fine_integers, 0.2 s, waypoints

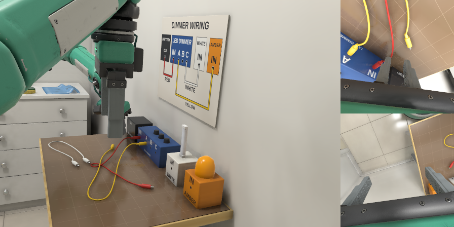R 449 -336 288, 0 0 -100, 0 100 0, 110. L 548 244 73, 25 23 -94, -70 72 -1, 26. Base. Camera 396 -806 424, 30 92 -25, 95 -29 8
44939,-33593,28824,2,-31395,-19,11000,54786,24371,7283,-10575,26041,1771,2556,0,0,0

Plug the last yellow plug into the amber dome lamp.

44945,-33599,28817,4,-31394,-42,11000,53297,24532,5975,-13912,24588,2373,2556,0,-4,-2
